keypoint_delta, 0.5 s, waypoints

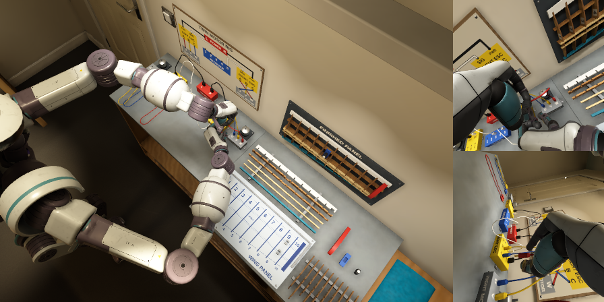R -36 1305 735, 36 60 71, -68 -35 64, 14, tips 21 34 153, 23 82 155, 9 54 92. L -7 1188 705, -1 100 0, -69 -1 -72, 0, tips 24 -50 134, 28 -66 136, 8 -56 78. Base. Camera 1421, -1 90 43, 100 1 0

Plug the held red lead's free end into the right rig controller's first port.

R499502500494496505506503494t500505500i501492500m500501499 L500500500t502485492i503513492m500501500
